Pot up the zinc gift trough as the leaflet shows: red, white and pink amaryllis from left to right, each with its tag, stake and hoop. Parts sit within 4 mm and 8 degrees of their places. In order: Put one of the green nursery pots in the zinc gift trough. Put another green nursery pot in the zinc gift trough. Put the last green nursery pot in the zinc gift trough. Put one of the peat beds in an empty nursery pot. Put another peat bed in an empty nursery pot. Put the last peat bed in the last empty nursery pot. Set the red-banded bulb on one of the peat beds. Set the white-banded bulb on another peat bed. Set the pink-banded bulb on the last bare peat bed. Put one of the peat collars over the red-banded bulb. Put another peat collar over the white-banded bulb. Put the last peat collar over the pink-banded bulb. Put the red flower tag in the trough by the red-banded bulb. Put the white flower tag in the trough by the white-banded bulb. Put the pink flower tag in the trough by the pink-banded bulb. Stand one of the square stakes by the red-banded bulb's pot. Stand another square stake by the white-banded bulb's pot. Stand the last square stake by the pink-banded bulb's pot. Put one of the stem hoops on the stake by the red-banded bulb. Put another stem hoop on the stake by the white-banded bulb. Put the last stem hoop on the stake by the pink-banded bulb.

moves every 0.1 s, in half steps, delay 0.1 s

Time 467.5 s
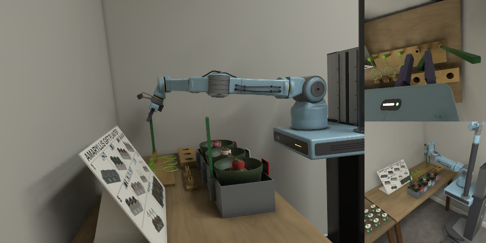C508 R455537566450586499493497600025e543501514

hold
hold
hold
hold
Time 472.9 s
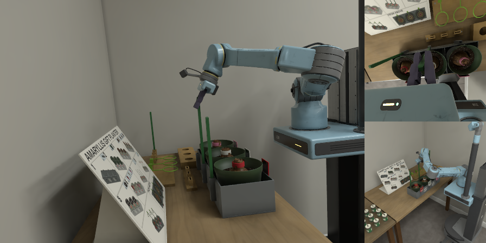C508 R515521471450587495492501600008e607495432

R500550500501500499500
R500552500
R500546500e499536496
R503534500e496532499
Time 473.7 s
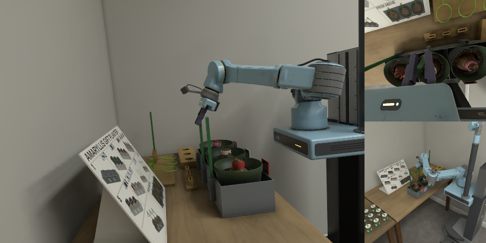C508 R515535471451587496492500600022e607506430

hold
hold
R501492504
R504482510500500503500
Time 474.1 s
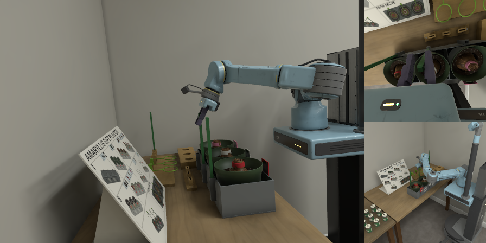C508 R515534471451587496492500600022e607505430

R513462510
R521444507
R513438513
R499440524500500500503
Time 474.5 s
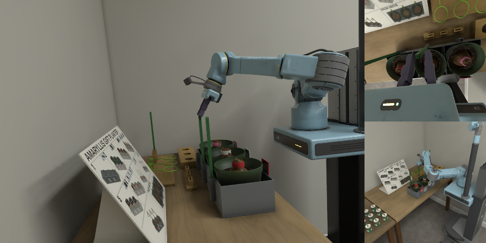C508 R518524474450586496492500600022e609496431

R478452551
R464464577e437452539
R454478590499500499500e424462546
R453488594
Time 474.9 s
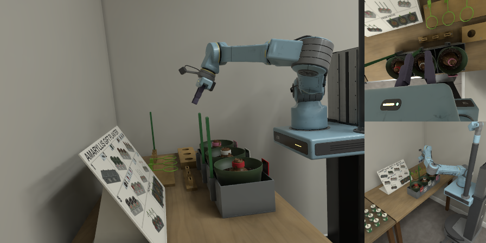C508 R511515488450587495492500600025e598485439

R452494595
R452496595
R453498597499500501500
R452500598e425488572
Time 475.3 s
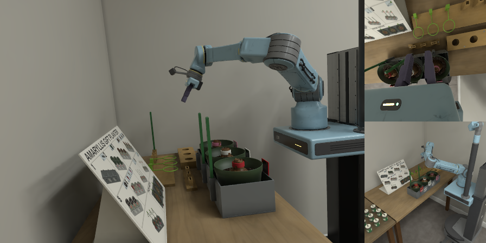C508 R501514509450587495491501600025e581479453

R450500597e427494574
R452500595e433494577
R454498595e437494581
R453500594e440498584
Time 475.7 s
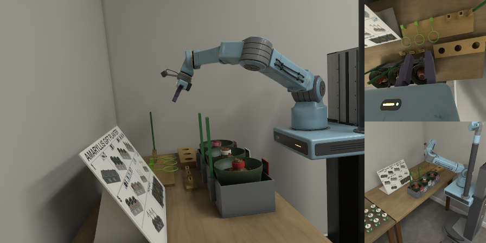C508 R490514531450586494492502600025e566477470

R452500595e445500588
R452498595499498501500e449504593
R453498594e453506597
R453500597e456514600
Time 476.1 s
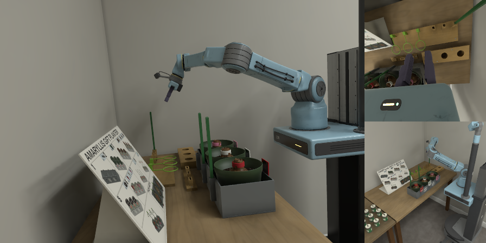C508 R480514552450586493491502600025e555478491

R453502597
R450504597
R452504595
R454506590
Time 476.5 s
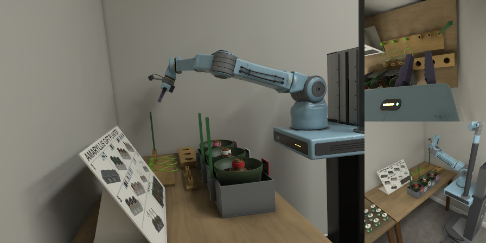C508 R470514573450586493491502600025e548482515

R460512578499500501500
R467518563e493530588
R479518538e495526554
R489516520e498516528
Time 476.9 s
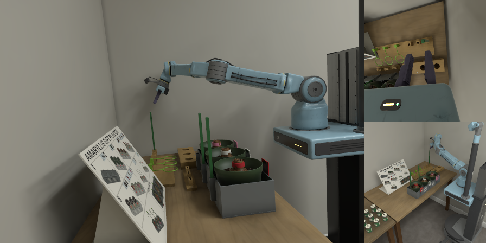C508 R463517586450586493491503600025e546486532

R496508507e499508510
hold
hold
R499500499
hold
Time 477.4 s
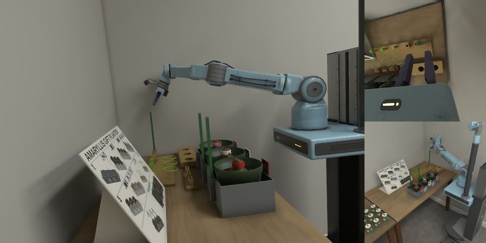C508 R462519588449586493490503600025e546488536

R500502500
R499508499
R494516494500502500500
R490532490
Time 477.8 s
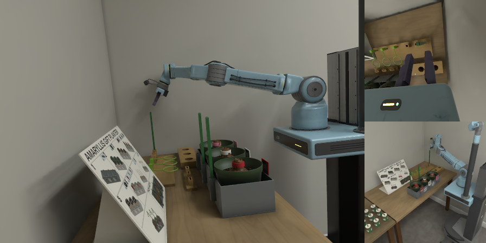C508 R462520588449586493491503600025e545489535

R487544487500502497500
R483548489
R477546492
R476542493500502500500
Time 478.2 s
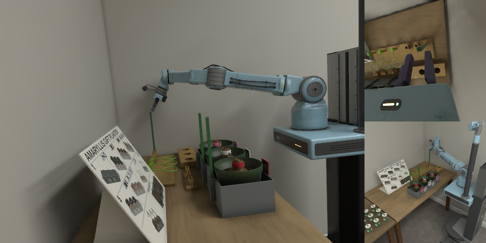C508 R459529585450587494492503600025e544495535

R479538493
R484530493
R490520493
hold
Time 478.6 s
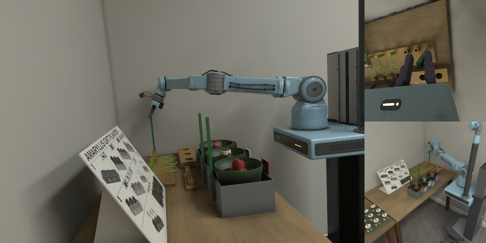C508 R454537584450587494493503600025e543499537

R499500499
R500500500500500500475
R500500500
hold
